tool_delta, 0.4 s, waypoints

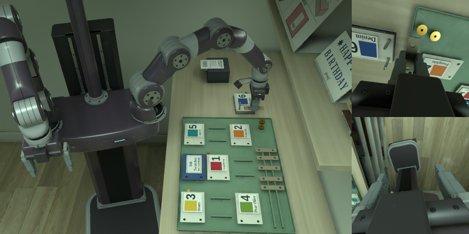R -382 813 655, 0 100 0, -98 0 -18, 94. L 311 1036 1157, -1 100 0, -3 0 -100, 19. Base. Camera 1122, -2 69 73, 100 3 0

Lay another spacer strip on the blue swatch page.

R500500500500500500500 L479452505500500500497 B500500500
